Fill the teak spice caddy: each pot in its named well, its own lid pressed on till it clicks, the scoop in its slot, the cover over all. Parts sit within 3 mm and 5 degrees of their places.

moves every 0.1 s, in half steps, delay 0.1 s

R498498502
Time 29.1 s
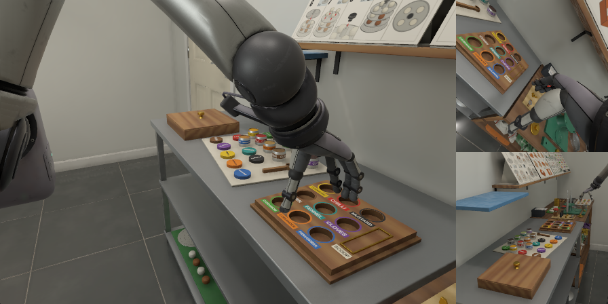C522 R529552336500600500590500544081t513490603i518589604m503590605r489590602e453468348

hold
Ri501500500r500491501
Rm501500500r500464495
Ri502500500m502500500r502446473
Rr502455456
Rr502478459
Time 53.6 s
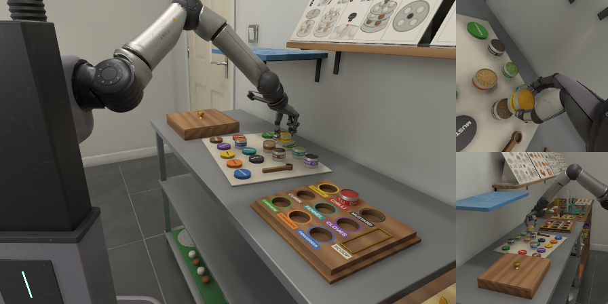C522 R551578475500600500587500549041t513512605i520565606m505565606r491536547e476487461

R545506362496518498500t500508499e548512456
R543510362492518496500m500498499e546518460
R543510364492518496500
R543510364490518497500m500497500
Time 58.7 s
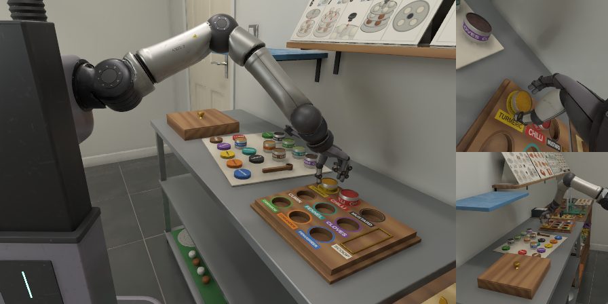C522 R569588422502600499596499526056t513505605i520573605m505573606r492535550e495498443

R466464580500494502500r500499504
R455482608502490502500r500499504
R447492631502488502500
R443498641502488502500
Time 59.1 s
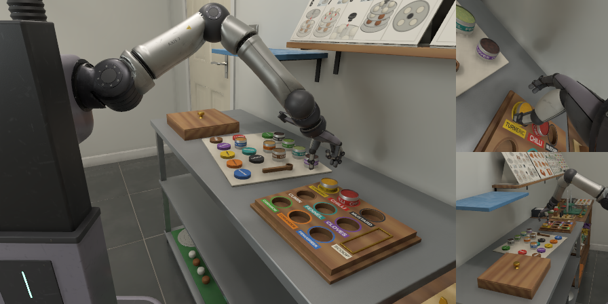C522 R564583434501600499595499530057t513504605i520574605m505574605r492534555e488492450

R439500643500488502500
R439500645500488502500
R439500645500486502500
R441502639500488500500
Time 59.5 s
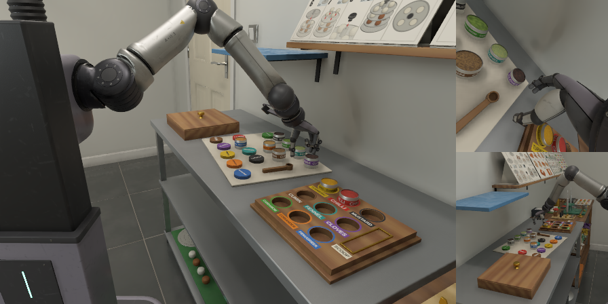C522 R555583457500600500593500536058t513504605i520574605m505574605r492534555e480488458

R446506629500488500500
R455516604
R468526574500494500500
R480528543502496500500
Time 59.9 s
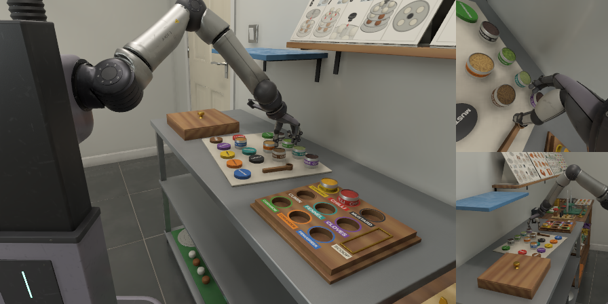C522 R547585476500600499591500541058t513504605i520574605m505574605r492534555e474489465

R489520521
hold
hold
hold
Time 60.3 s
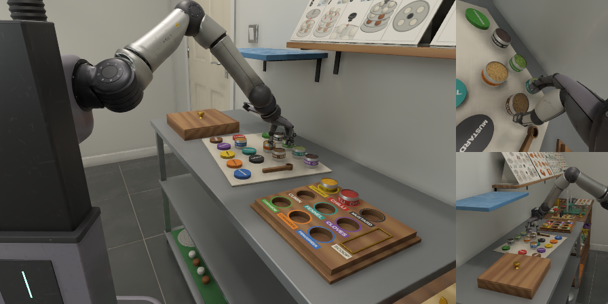C522 R546588480500600500591500542058t513504605i520574605m505574605r492534555e473491468

hold
hold
hold
R500498498
hold
hold
R498498498
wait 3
R498510498
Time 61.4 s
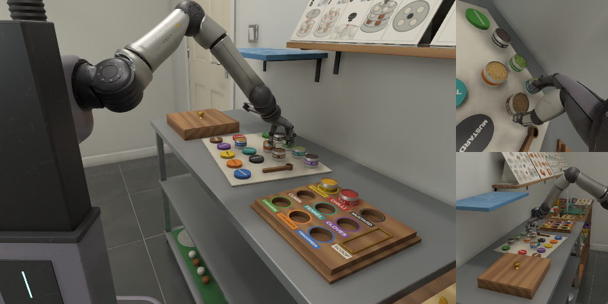C522 R546588480500600500590500543058t513504605i520574605m505574605r492534555e474491468

R500522496
R500528496
R500526498
hold
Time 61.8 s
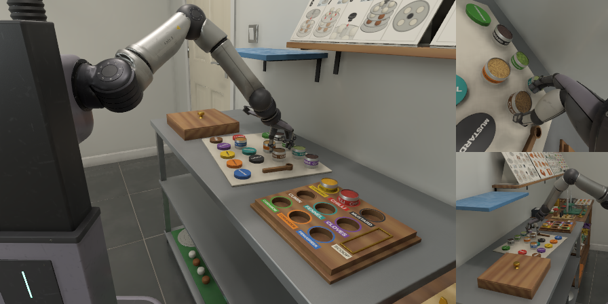C522 R546592480500600500591500543058t513504605i520574605m505574605r492534555e474494469

R498508500
hold
hold
hold
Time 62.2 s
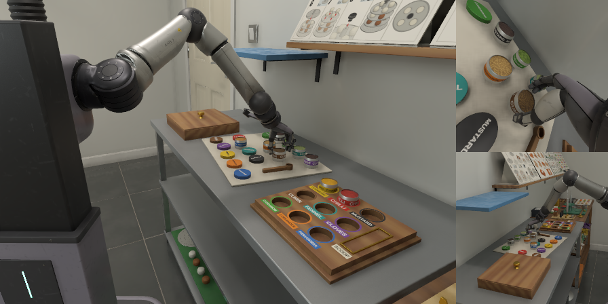C522 R546593480500600500590500543058t513504605i520574605m505574605r492534555e475495470

hold
Rt500505500i500495500m500495500
hold
Rt500505500i500495500m500495500
Rt500504500i500495500m500495500
Rt500504500i500495500m500495500
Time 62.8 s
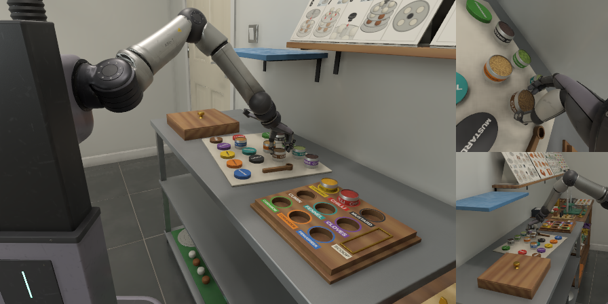C522 R546593480500600500590500543048t513509605i520569605m505569606r492534555e475495470

Rt500504500
Ri500498500m500498499
Rt500512499i500495500m500495499r500500498
Rt501520497i499491499m500492498
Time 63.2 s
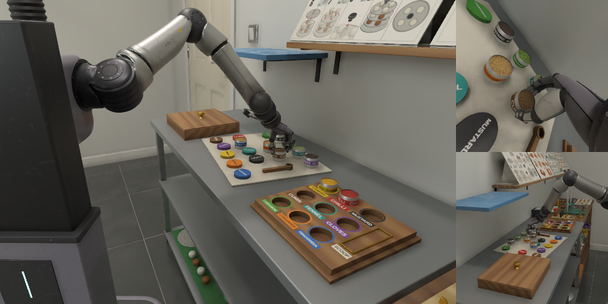C522 R546593480500600500590500543042t513511605i520566605m505565605r492534555e475495470

Rt501521496i499490499m500491498r500500497
R498490498t502521495i499487498m500489497
R498474494500502500500t502517497i499489499m500490498r500500498
R499458476500506500500t501513498i499491499m499492499r500500498
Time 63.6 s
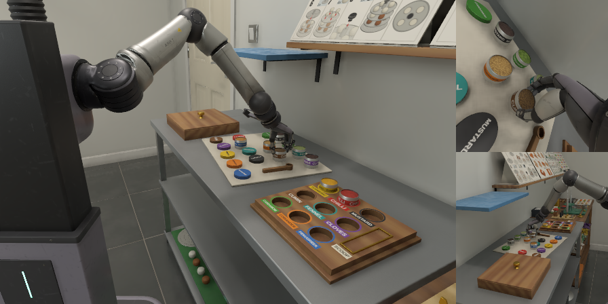C522 R546593480500600500591500542039t513513604i520565606m506565605r492534552e475494469

R502446452500514500500t501511499i499493499m499494499r500500498
R504446420500524500500t501508499i499495499m500496499r500500498
R506460390500534500500t501507499i499496499m500497499r500500498
R509476367500540502500t501506499m500498499r500501499
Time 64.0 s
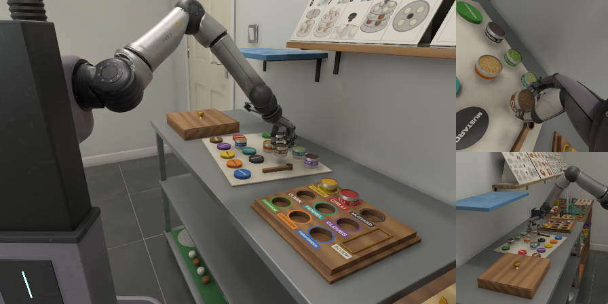C522 R546585472500600500594500535040t513512605i520565606m505564605r492534550e474487464

R511486355504544502500t500505500i500497500
R510492349506544502500t500508499i500495499m500497499e526498467
R508494349508544500500t501513498i500493499m500495499
R508496347508544500500t501516498i499492499m500494499r500501499
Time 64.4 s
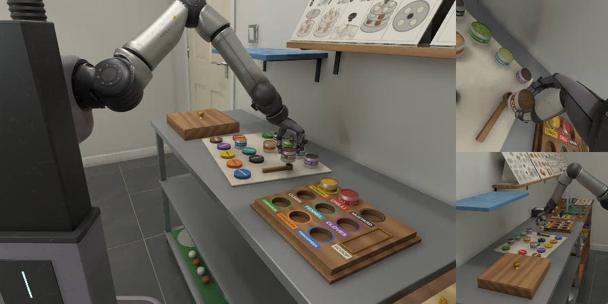C522 R548583449499600503599500512041t513511605i520565605m505564605r492535549e477486459

R508496349508546500500r500501498
R509500355508544500500t501513498
R507504365508540500500t501511499i499493499m500495499
R506512390508532498500t501508499i499495499m500496499
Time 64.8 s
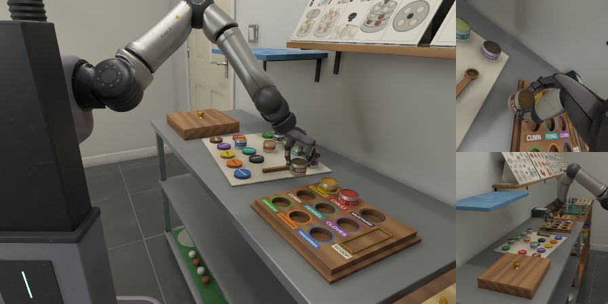C522 R550583426501600507599500488040t513513605i520565605m505564605r492536548e483487451

R504522420508524498500t500507499m500497499
R501524450506516498500t500506500i500496500r500500501
Rt500507500
Rt501512498i500494499m500496499
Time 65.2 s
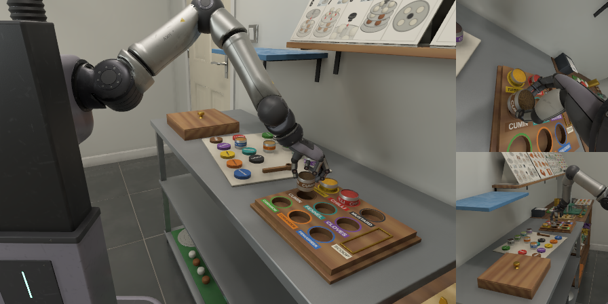C522 R551586414503599512597500475041t513511605i520565605m505564605r492536548e488490447

R498500498t501514498i499493499m500495499
Rt501513498r500500499
Rt501511498i499494499m500496499
Rt500509499
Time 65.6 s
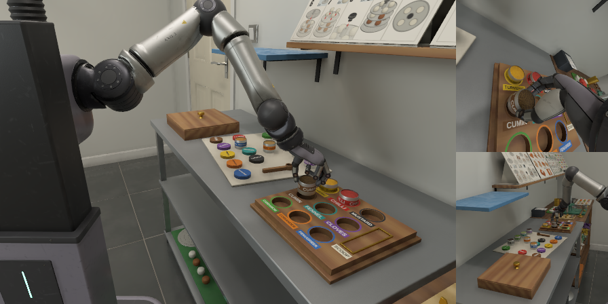C522 R551587413503599512597500474040t513512605i520565605m505564605r492536548e488491447

Ri500495499
hold
R498498502t501510499
Rt501512498i499494499
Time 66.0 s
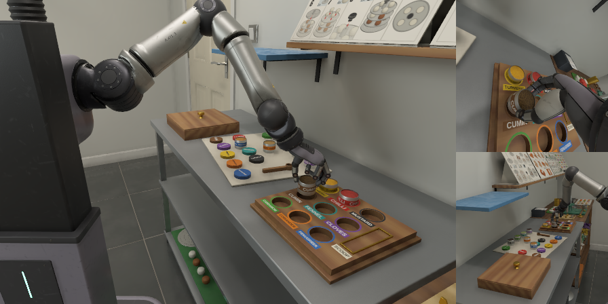C522 R551587413503599512597500474040t513512605i520565605m505564605r492536547e488491447

Ri499493499m500495499
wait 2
R496500498
R496500496
R496502496
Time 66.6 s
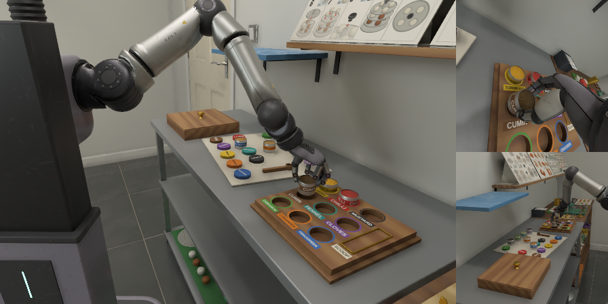C522 R551587413503599512597500475040t513512604i520565605m505564605r492536547e488491447

R498504496
R498506498
R498510500
R496510496
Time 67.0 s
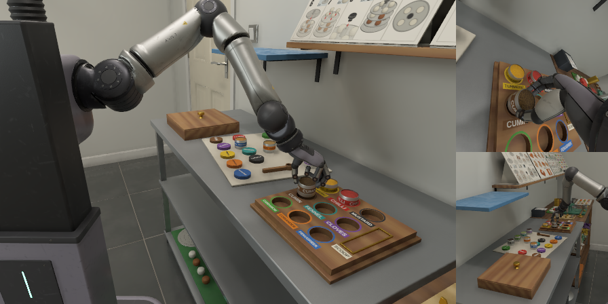C522 R551588412503599512597500474040t513512604i520565605m505564605r492536547e489492447

R496512494
R498512498492500502500
R500514504484500503500
R501516510480500505500
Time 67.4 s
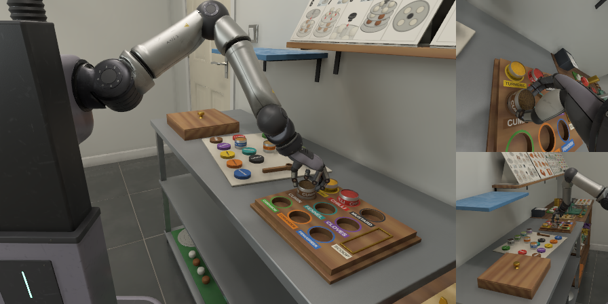C522 R551590412502600509597500474040t513512604i520565605m505564605r492536547e490493448

R501516510480500505500
R498512508
hold
hold
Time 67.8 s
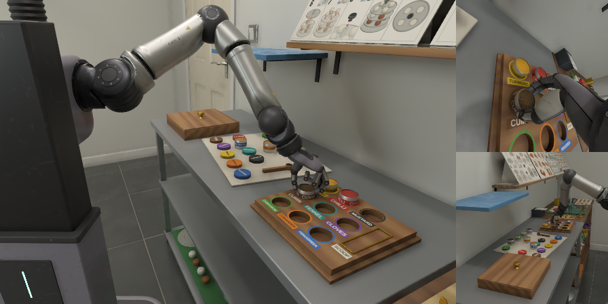C522 R551593413500600500597500474040t513512604i520565605m505564605r492536547e490495451

Rt501511499m500496500
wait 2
Rt501506500i499497500m500498500
R498498500t500500499i500500501m500500499
Rt500499500i500502500m500502500
R498496500t500497500i500503500m500503500
R498480502t500496500i500504499m500504500
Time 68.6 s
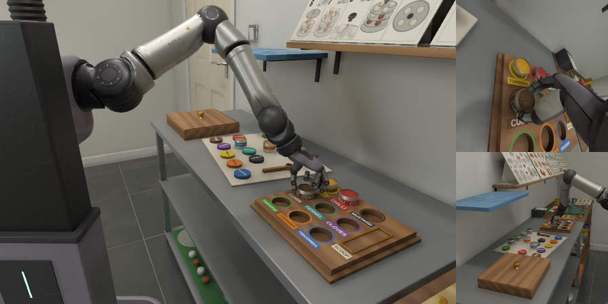C522 R551593413500600500597500475044t513510604i520567605m505566605r492536547e490495451

R496464504500498500500t500493500i500507500m500508500r500499502
R493450516500494500500t500495500r500499504
R488448531500490500500t500497500r500499504
R479458563500478500500r500499505
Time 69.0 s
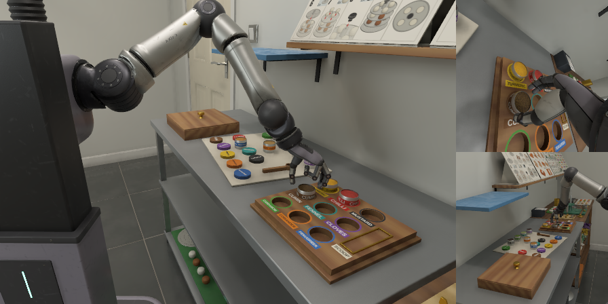C522 R550587415500600500597500477057t512504604i520573605m505573605r492535551e486490450

R469474592500470500500r500499504
R460488618500460500500e451488561
R455496634500454500500r500500502
R451500641500452500500
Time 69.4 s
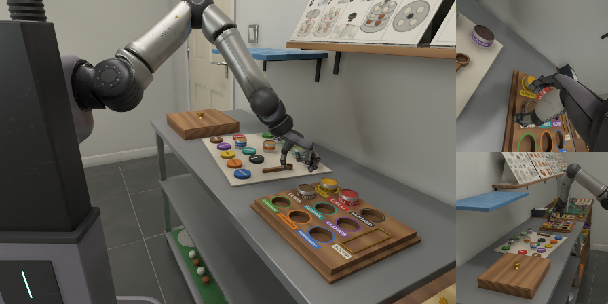C522 R545583431500600500600500495057t513504604i520574605m505574605r492534555e478486457

R451500643500450500500
R451500643500450500500
R451500643500450500500
R451500645500452500500
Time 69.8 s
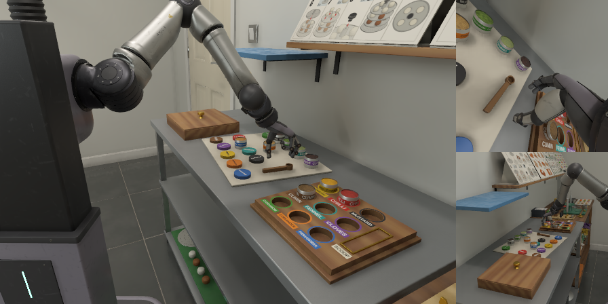C522 R538584453500600500597500522057t513504604i520574605m505574605r492534555e470485466

R451500645500452500500e452498532
R451500643500452500500e457498528
R451500643502450500500e463500524
R449498643502450502500e471500518
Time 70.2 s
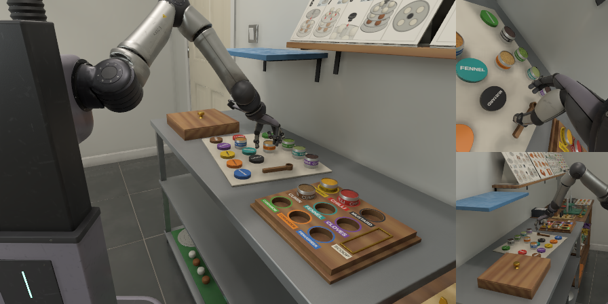C522 R531584476500600499588500547057t513504604i520574605m505574605r492534555e462485470

R451498643502450502500e477502513
R451498643500450500500e485504511
R451500641500452500500e493508510
R454504628500456500500
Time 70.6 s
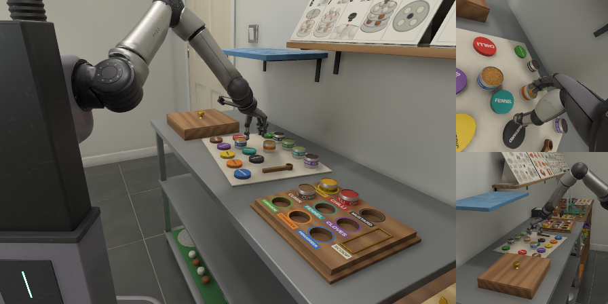C522 R523584498500600499572500569057t513504604i520574605m505574605r492534555e459485473

R460508612502462500500
R472520584502472500500
R481528555502480500500
R489524529
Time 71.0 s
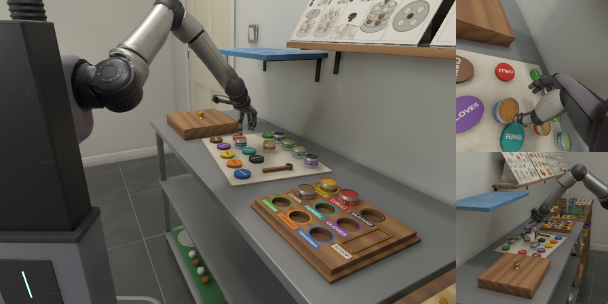C522 R518587514500600500559500581057t513504604i520574605m505574605r492534555e459489475

hold
hold
hold
hold
hold
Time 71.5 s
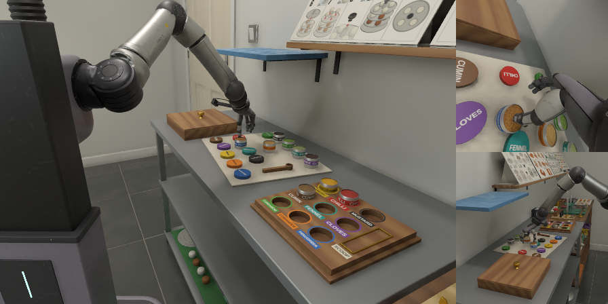C522 R518589516500600500557500582057t513504604i520574605m505574605r492534555e460490476

hold
R498498496
hold
hold
R500498498
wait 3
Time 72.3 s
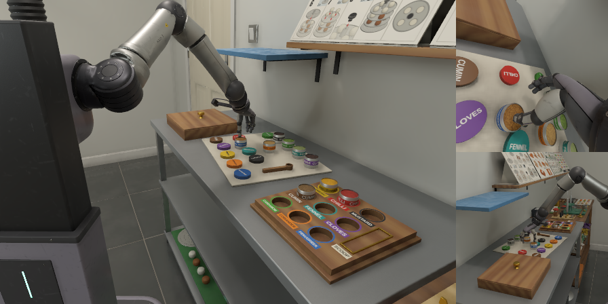C522 R518589515500600500557500582057t513504604i520574605m505574605r492534555e460490476

R489492487500504500500
R483490475500510500500
R476492463500514500500
R474502461500516500500
R481504471
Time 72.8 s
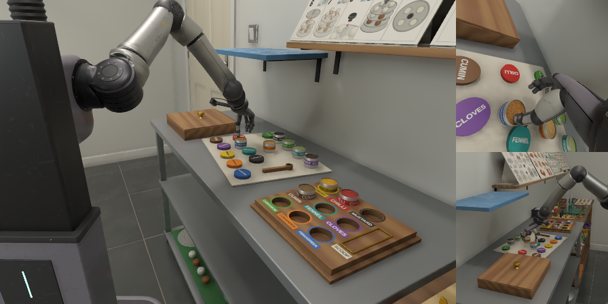C522 R516588511500600500561500579057t513504604i520574605m505574605r492534555e456488476

hold
hold
R498500496
hold
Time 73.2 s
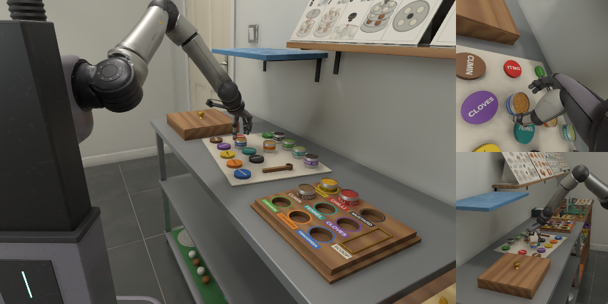C522 R514589509500600500564500577057t513504604i520574605m505574605r492534555e454488477

hold
R498510498
R498520498
R498526500
R498526500
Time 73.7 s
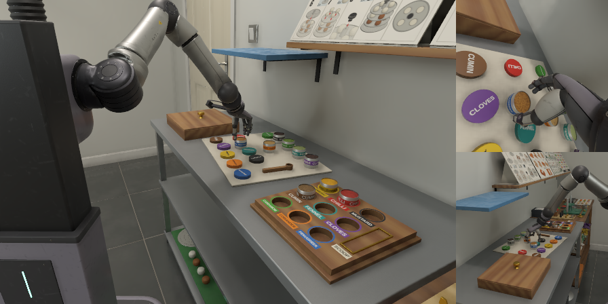C522 R514590509500600500564500577057t513504604i520574605m505574605r492534555e454490478

R498518500
hold
hold
hold
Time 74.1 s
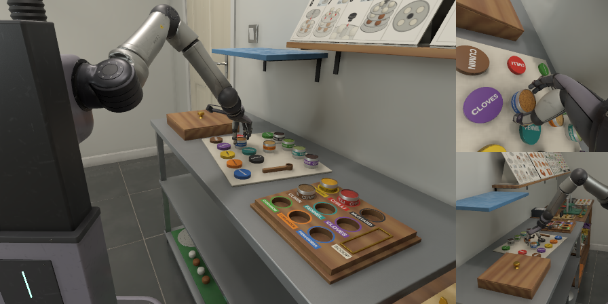C522 R514594509500600500564500577057t513504604i520574605m505574605r492534555e455493480

hold
Rt500506500i500495500m500495500
hold
Rm500495500
Rt500505500i500495500m500495500
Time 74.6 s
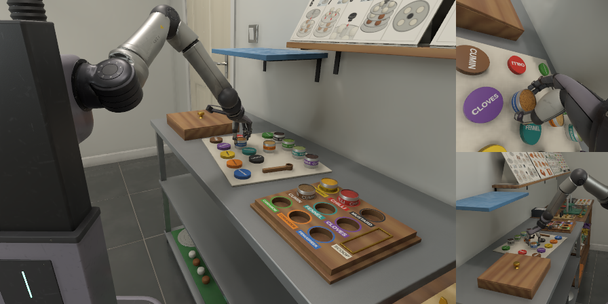C522 R514594509500600500564500577048t513509604i520569605m505569606r492534555e455493480

Rt500501500i500498500m500498500
Rt500506500i500497500m500497499
Rt501514498i500494499m500494498r500500498
Rt501522496i499490498m500490497
R500488498i499490499r500500497
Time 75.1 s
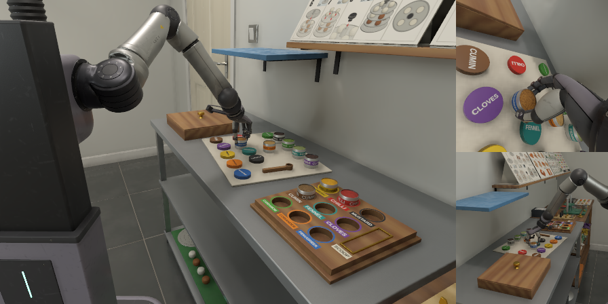C522 R514594509500600500564500577041t513513604i520566605m505566605r492534554e455493480

R500470494t501521495i499488498m500488497
R503454482500502500500t502521496m500489498r500500498
R508446462500506500500t502519496i499489498r500500498
R517450431500510500500t501517497i499491499m500491498r500500498e500458466
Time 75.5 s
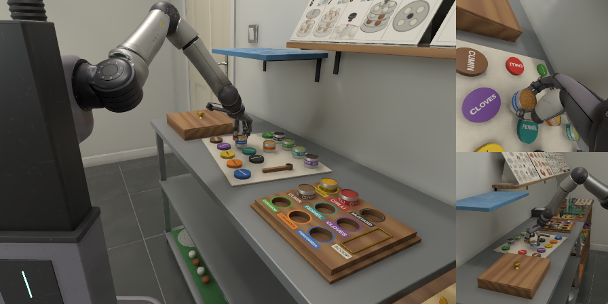C522 R514589508500600500564500577039t513514604i520565605m505565605r492534552e455488476

R525462401500516500500t501514498i499493500m500493499r500500498
R530474374500518500500t501510499i499495500m500495499r500500498
R533482360500522500500t500508499i499496499m500496499r500501498
R535486352500522500500t500506499i499497499m500497499
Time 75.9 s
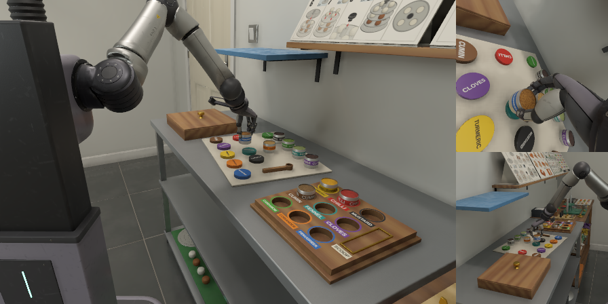C522 R518584492500600500570500571040t513513605i520566606m505565605r492534549e457483471

R534486350500522500500t500505499
R534486350500522500500t500508499i500496500m500496499e546494468
R534488350498522500500t501513498i500494499m500494499e548498466
R536488350498522500500t501520496i499491499m500491498r500501500
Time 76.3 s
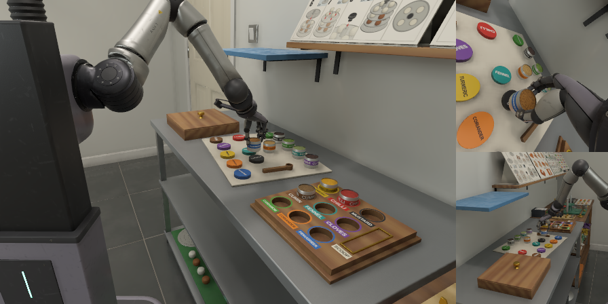C522 R524582469500600501578500562041t513512604i520566605m505565605r492535548e463481466

R536488350498522500500t501520496i499490499r500501499
R536488350500522500500i499491499
R534488350500522498500t501517497m500492498
R534488350500522498500t501515498i499493499m500493499
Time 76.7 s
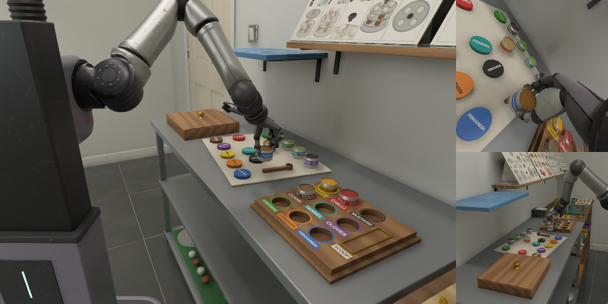C522 R530580445499600500585500553040t513513604i520565605m505565605r492536547e473482458

R534488350498522500500t501513498i499494499m500494499
R536488350496524500500t501511499m500495499
R534492350494524498500t501509499i500495499
R535496352494524496500m500496499
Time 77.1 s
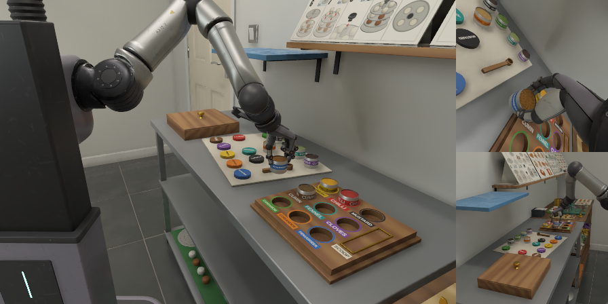C522 R536579422500600500591500542040t513513604i520566605m505565605r492536547e482485450

R535502352492522496500
R535508354492522496500t501512499m500495499
R535514354490522497500i499494500
R533520360490520497500m500494499
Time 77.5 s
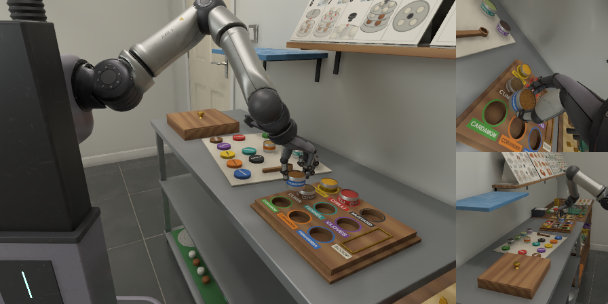C522 R542579398501600496595500530040t513513605i520566605m505565605r492536547e492493441

R531524366490520497500e553580445
R526530391490516497500t500510498i499495499m500495499e544576454
R518534419490512497500t500509499m500496499e532564466
R510530453492508498500t500507499i500496499m500497499
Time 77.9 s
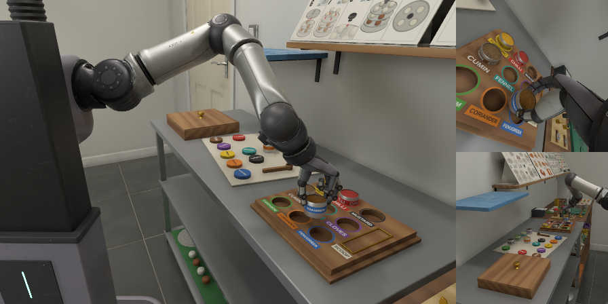C522 R548583378502600491598500520040t513513605i520566605m505565605r492536547e500505433

R503520478t500508499m500496499
Rt500511499i500495500m500495499
Rt501513498i499494500m500494499
Rt501514498
